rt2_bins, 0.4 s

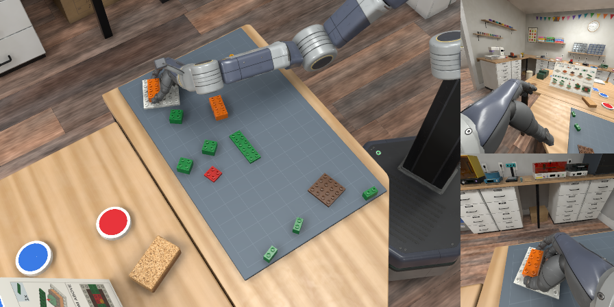R 522 -650 32, 44 -43 -79, -70 -71 -1, 41, tips 18 8 124, 18 84 125, 6 45 63, -10 43 56, -22 42 51. L 428 104 285, 51 -57 -64, -85 -42 -30, 96, tips 15 12 123, 21 -106 124, 4 -106 125, -13 -107 122, -28 -104 102. Base. Camera 1055 89 1125, -39 -35 -85, -63 78 -4

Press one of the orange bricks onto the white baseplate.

0 127 129 131 128 128 128 117 126 122 128 127 134 128 128 127 133 128 127 131 128 127 130 128 128 128 128 128 128 0 128 128 128 128 128 128 128 128 128 128 128 128 128 128 128 128 128 128
